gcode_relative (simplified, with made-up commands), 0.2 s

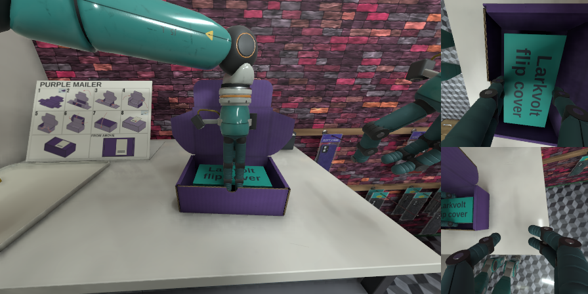R 432 -242 140, 32 21 -92, 8 -98 -20, 46, tips 0 -32 145, 12 31 146, -12 31 147. L 473 -4 69, -11 -1 -99, 99 2 -11, 79, tips 0 72 146, 12 -24 158, -12 -24 158. Base. Camera 201 6 250, 92 6 -39, 7 -100 0

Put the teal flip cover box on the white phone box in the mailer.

T1 G91 G1 X0.0 Y0.0 Z0.0 A0.0 B0.0 C0.0 S46.1
T2 G91 G1 X0.0 Y-0.1 Z-16.3 A0.0 B0.0 C0.0 S64.5
